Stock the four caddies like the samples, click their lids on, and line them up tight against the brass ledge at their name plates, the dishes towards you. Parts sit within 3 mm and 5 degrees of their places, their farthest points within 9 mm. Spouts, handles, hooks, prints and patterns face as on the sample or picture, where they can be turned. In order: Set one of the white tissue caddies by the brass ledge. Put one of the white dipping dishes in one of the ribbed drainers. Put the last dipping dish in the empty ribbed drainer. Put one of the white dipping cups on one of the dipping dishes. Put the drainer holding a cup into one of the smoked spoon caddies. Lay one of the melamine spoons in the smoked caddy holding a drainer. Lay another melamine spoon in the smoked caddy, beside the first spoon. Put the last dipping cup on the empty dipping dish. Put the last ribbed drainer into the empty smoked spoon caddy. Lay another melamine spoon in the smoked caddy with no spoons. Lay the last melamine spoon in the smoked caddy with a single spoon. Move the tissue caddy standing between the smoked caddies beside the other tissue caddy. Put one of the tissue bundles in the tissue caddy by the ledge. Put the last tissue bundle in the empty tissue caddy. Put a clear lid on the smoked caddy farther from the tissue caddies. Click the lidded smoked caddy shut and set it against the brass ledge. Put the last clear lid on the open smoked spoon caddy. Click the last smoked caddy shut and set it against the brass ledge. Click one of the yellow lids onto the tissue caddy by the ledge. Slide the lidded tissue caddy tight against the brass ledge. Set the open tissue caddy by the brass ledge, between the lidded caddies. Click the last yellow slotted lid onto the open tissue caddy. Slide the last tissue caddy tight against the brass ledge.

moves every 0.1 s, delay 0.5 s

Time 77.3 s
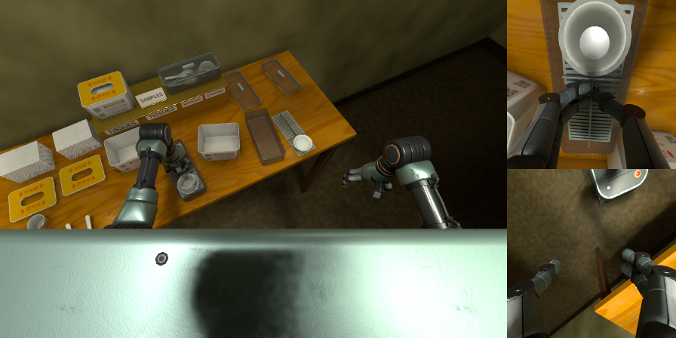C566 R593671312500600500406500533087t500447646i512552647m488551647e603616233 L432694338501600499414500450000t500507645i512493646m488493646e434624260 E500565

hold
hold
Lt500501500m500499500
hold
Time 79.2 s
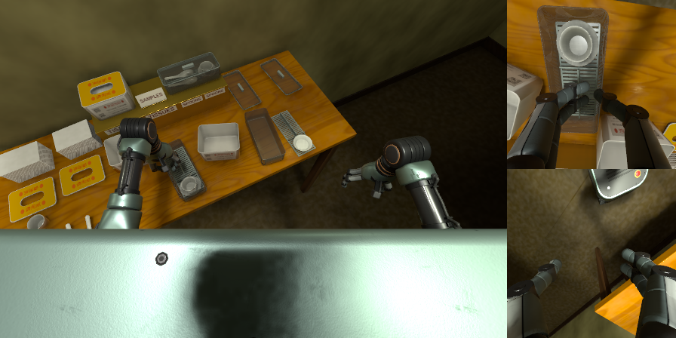C566 R593671312500600500406500533087t500447646i512552647m488551647e603616233 L424681333500600500414500450005t500512646i512490647m488489647e425624254 E500565

Li500499500m500499500
Lt500509503i500491503m500491503
Lt500529506i500470506m500470506
L500499499t500550504i500455504m500455504
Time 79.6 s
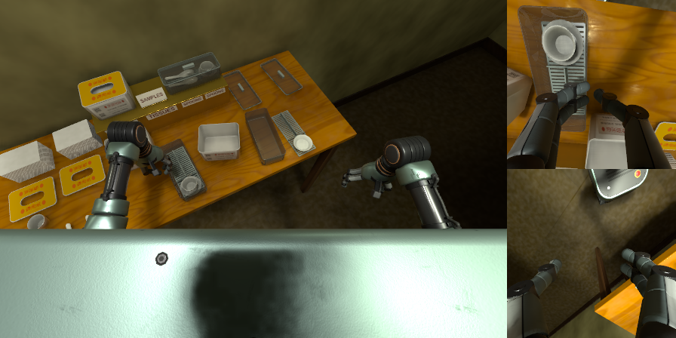C566 R593671312500600500406500533087t500447646i512552647m488551647e604616233 L420681331501600499414500450005t500512646i512490647m488489647e420623251 E500565

Lt500550498i500453499m500453499
Lt500539494i500461494m500461494
Lt500520494
hold
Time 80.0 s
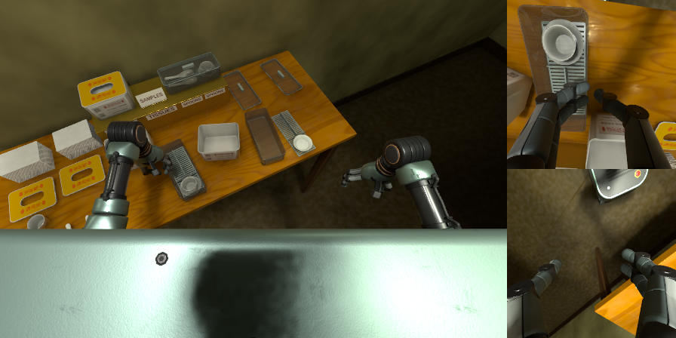C566 R593671312500600500406500533087t500447646i512552647m488551647e603616233 L419681331500600499414500450008t500513646i512488647m488488647e420623251 E500565

hold
L497500497t500497499i500503499m500503499
L494500494t500488500i500512500m500511500
L490501492t500488500m500511500
